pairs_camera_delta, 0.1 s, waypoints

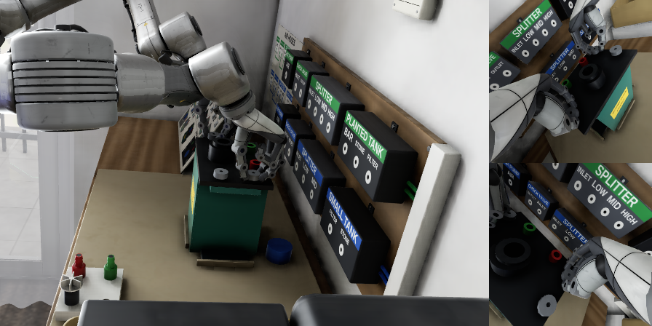R 18 20 955, -16 90 40, 92 -2 40, 18, tips 16 33 134, 26 68 134, 6 66 134, -11 46 61. L -70 -66 1116, -15 89 42, -94 -26 22, 18, tips 16 -32 133, 26 -66 134, 7 -68 135, -11 -45 61. Base. Camera 623, 14 -90 -40

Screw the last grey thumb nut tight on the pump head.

R: position x=+0 y=-2 z=+2 rotation rx=-5.9 ry=+34.1 rz=+14.5 grip=-14 thumb thumb_x=+2 thumb_y=+22 thumb_z=-7 index index_x=-2 index_y=-9 index_z=-3 middle middle_x=+0 middle_y=-7 middle_z=-3 ring ring_x=+0 ring_y=+0 ring_z=+0 | L: position x=+2 y=+0 z=+0 rotation rx=-6.3 ry=+33.7 rz=+15.2 grip=-15 thumb thumb_x=+1 thumb_y=-19 thumb_z=-6 index index_x=-1 index_y=+8 index_z=-2 middle middle_x=+0 middle_y=+11 middle_z=-4 ring ring_x=-1 ring_y=-2 ring_z=-1 | base forward=+0 left=+0 turn_left=+0.0
